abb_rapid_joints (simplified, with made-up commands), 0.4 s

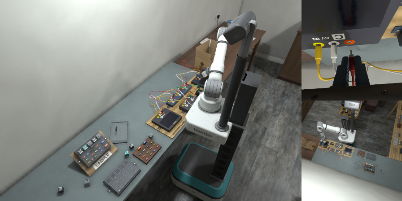R joints 78 52 116 -82 -47 16, 321 -460 84, 75 -8 -65, 11 99 1, 9. Torso joints 599. Base. Camera -178 1125 1279, 40 -61 -68, -85 -52 -4
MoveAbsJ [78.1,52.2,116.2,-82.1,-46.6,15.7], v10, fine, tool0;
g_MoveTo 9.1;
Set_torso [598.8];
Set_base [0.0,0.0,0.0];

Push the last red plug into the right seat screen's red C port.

MoveAbsJ [78.2,53.1,115.4,-82.0,-46.7,15.4], v20, fine, tool0;
g_MoveTo 0.4;
Set_base [0.1,0.0,0.0];
